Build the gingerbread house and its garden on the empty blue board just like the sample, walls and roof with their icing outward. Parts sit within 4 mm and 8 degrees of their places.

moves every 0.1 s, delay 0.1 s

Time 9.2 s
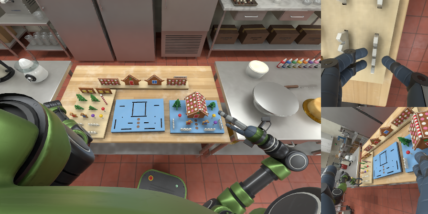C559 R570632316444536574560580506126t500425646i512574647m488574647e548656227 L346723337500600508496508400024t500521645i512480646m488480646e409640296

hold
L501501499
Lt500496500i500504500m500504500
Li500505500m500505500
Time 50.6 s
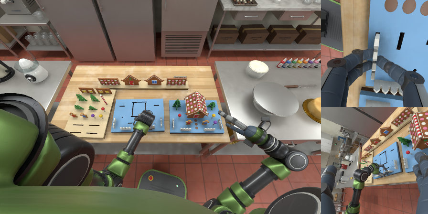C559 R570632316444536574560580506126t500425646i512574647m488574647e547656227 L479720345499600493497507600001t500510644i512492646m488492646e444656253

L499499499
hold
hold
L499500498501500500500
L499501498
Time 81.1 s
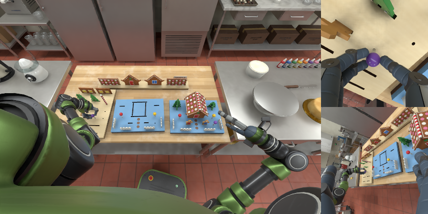C559 R570632316444536574560580506126t500425646i512574647m488574647e547656227 L374720367499600500588501547017t500516645i512482646m488483647e416643297

L501488499t500490496
L500482499m500510497
L500480499
L500484499
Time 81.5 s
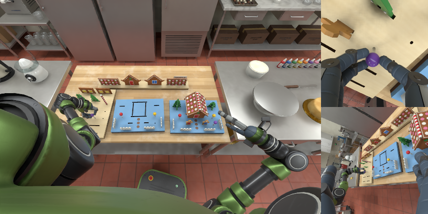C559 R570632316444536574560580506126t500425646i512574647m488574647e547656227 L374718367499600500588501547016t500516645i512483646m488483647e417644296

hold
hold
hold
hold
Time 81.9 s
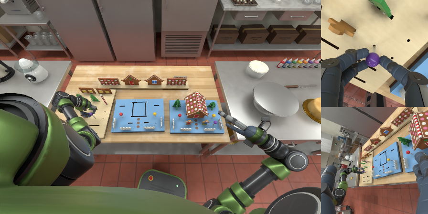C559 R570632316444536574560580506126t500425646i512574647m488574647e547656227 L374714367499600500588501547016t500516645i512483646m488483647e417644296

L507489498500501500500
L515480497500502500500
L530475496500504500500
L545475494500505500500
L562479492500507501500
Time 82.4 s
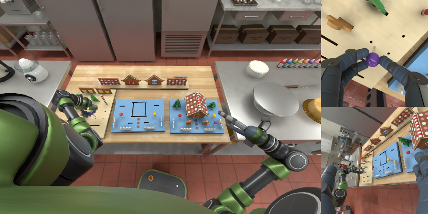C559 R570632316444536574560580506126t500425646i512574647m488574647e548656227 L378709366499600500589501545016t500516645i512483646m488483647e420646294

L573483490499508501500t500489496i500509497m500510496
L580487489499509501500t500488495i500510497m500512496
L581490489499509500500t500486494i500512496m500513495
L581494489500509500500
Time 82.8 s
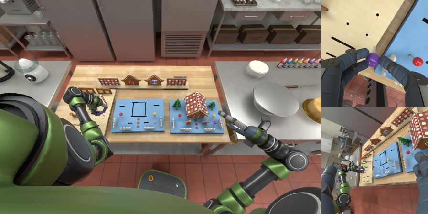C559 R570632316444536574560580506126t500425646i512574647m488574647e547656227 L400703364498600499593502537015t500516645i512483646m488484647e432652286

L580497489500509500500
L581499490500509500500
L581501491500510500500
L582502491499510500500
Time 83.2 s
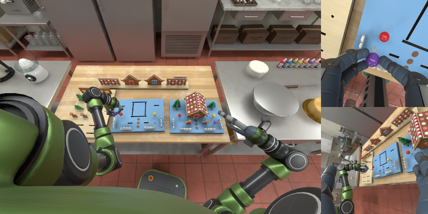C559 R570632316444536574560580506126t500425646i512574647m488574647e547656227 L427702361497600499596504527015t500515645i512483646m488484646e442655276

L583504492500510500500
L584505492500509499500
L584506493500509499500
L582508493500509499500
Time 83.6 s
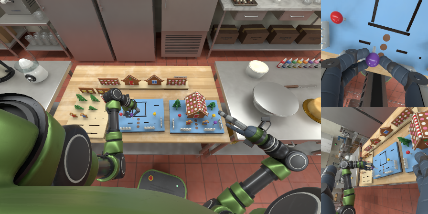C559 R570632316444536574560580506126t500425646i512574647m488574647e547656227 L454703359495600499599505516015t500515645i512483646m488484646e447656271

L577511493500509500500
L567516494500508500500
L554520495500506500500
L537522496500504499500
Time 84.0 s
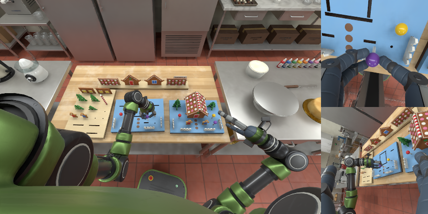C559 R570632316444536574560580506126t500425646i512574647m488574647e547656227 L479707356495600499600505506015t500515645i512483646m488484646e450656271

L521521497
L509515499500501499500
Lt500492497i500508497m500509497
hold
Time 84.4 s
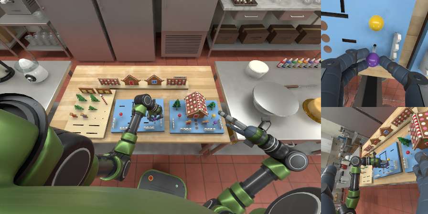C559 R570632316444536574560580506126t500425646i512574647m488574647e547656227 L489714355495600499600505503015t500515645i512483646m488484646e451656272

hold
Lt500491497
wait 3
L498499499
hold
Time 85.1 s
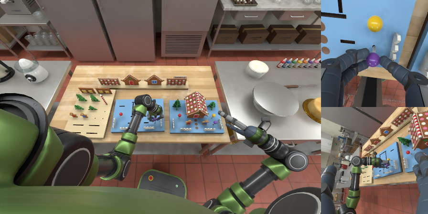C559 R570632316444536574560580506126t500425646i512574647m488574647e547656227 L489714356495600499600505502016t500516645i512483646m488484646e451656273

hold
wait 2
L499500499
L499501499501500499500
L499503499
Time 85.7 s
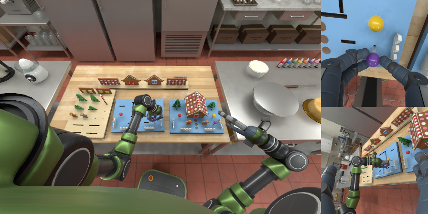C559 R570632316444536574560580506126t500425646i512574647m488574647e547656227 L489714356495600499600505502016t500516645i512483646m488484646e451656272

L499504499
L499505499
L500505499
hold
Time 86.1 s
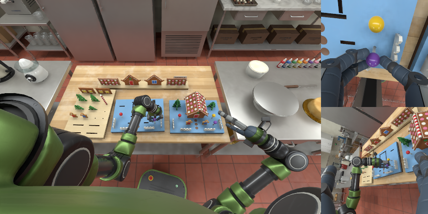C559 R570632316444536574560580507126t500425646i512574647m488574647e547656227 L489716356496600500600504503016t500516645i512483646m488484646e451656272

L500502499
hold
hold
hold
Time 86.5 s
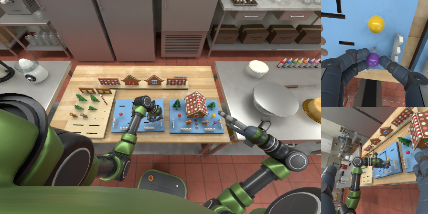C559 R570632316444536574560580506126t500425646i512574647m488574647e547656227 L489717356496600500600504503016t500516645i512483646m488484646e451656272

L500504499
L500508499
hold
L499504499t500493498i500506498m500506498
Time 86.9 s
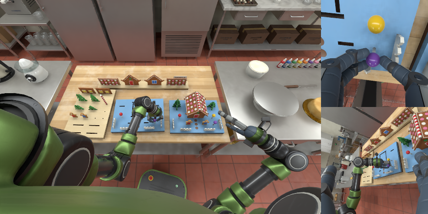C559 R570632316444536574560580506126t500425646i512574647m488574647e547656227 L489718356496600500600504503016t500516645i512483646m488484646e451656272

Lt500498499i500502499m500502499
Lt500501500i500499500m500499500
Lt500502500i500498500m500498500
Lt500503500i500497500m500497500
hold
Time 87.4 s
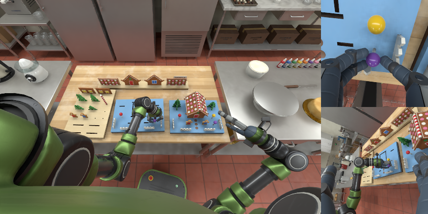C559 R570632316444536574560580507126t500425646i512574647m488574647e547656227 L489719356496600500600504503020t500518645i512481646m488482647e451656272

hold
Lt500502500m500499500
Lm500499500
hold
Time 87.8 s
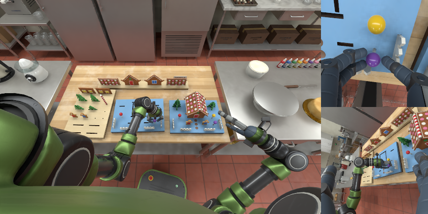C559 R570632316444536574560580506126t500425646i512574647m488574647e547656227 L488719356496600500600504503024t500521645i512479646m488480647e451656272

hold
hold
hold
hold
